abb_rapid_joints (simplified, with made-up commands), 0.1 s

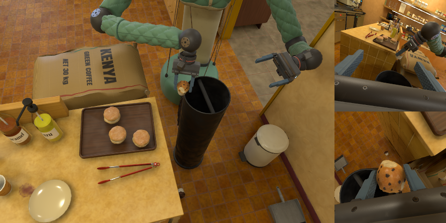R joints 65 25 -68 107 -133 96 65, 793 28 948, 42 4 -91, 9 -100 -1, 56. L joints 9 41 7 118 -77 54 -34, 709 340 1057, 54 -84 -7, -83 -55 14, 110. Torso joints 659. Camera 1423 85 1744, -52 -10 -85, -25 97 4
T_ROB_R: MoveAbsJ [65.4,24.9,-67.7,106.8,-132.6,96.1,65.0], v10, fine, tool0;
T_ROB_R: g_MoveTo 55.8;
T_ROB_L: MoveAbsJ [9.2,41.2,7.3,118.3,-77.1,54.4,-34.2], v10, fine, tool0;
T_ROB_L: g_MoveTo 110.0;
Set_torso [659.2];

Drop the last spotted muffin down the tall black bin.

T_ROB_R: MoveAbsJ [64.0,22.5,-69.6,109.0,-134.2,97.3,67.6], v300, fine, tool0;
T_ROB_R: g_MoveTo 54.8;
